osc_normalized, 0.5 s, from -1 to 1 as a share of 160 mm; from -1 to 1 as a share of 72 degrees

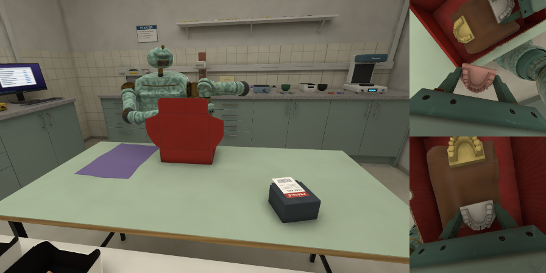R 474 194 33, 0 27 -96, 100 -3 -1, 71. L 374 332 153, 0 0 -100, -71 -70 0, 71. Base. Camera 1456 472 487, -93 -12 -35, -12 99 -2

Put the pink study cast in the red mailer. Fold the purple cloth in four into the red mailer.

[-0.003, -0.003, -0.031, 0.000, 0.000, 0.000, -0.18, 0.000, 0.000, 0.000, 0.000, 0.000, 0.000, -0.19, 0.000, 0.000, 0.000]
